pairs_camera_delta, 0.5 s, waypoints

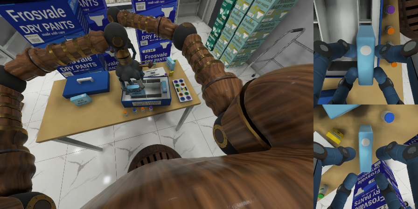R -234 -347 823, -1 50 87, -35 -81 47, 54, tips 0 -37 178, 37 0 178, 0 37 179, -36 0 179. L -127 -107 624, 7 50 87, 74 56 -38, 43, tips 0 32 178, 31 0 179, 0 -31 179, -31 0 179. Base. Camera 672, 0 -50 -87

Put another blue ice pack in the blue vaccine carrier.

R: position x=+0 y=+29 z=+47 rotation rx=+0.0 ry=+0.3 rz=+0.4 grip=+5 thumb thumb_x=+0 thumb_y=-2 thumb_z=+0 index index_x=+2 index_y=+0 index_z=+0 middle middle_x=+0 middle_y=+3 middle_z=+0 ring ring_x=-3 ring_y=+0 ring_z=-1 | L: position x=-3 y=+17 z=+30 rotation rx=-0.1 ry=-0.4 rz=-0.3 grip=-15 thumb thumb_x=+0 thumb_y=-6 thumb_z=-3 index index_x=-10 index_y=+2 index_z=-4 middle middle_x=-2 middle_y=+9 middle_z=-4 ring ring_x=+10 ring_y=-2 ring_z=-4 | base forward=+0 left=+0 turn_left=+0.0
